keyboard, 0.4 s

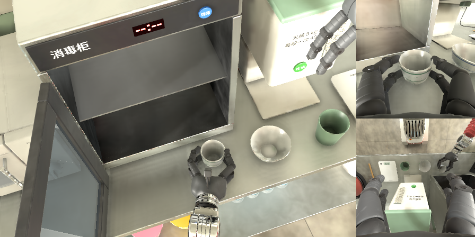R 272 579 469, 0 100 0, -96 0 -30, 126, tips 18 -74 147, 18 74 147, -18 74 147, -18 -74 147. L 10 1023 471, 12 28 95, 99 0 -13, 62, tips 18 39 146, 18 -39 146, -18 -34 146, -18 37 146. Camera 1068, -7 86 50, 100 9 0

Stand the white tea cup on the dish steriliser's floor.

L> r20 x16
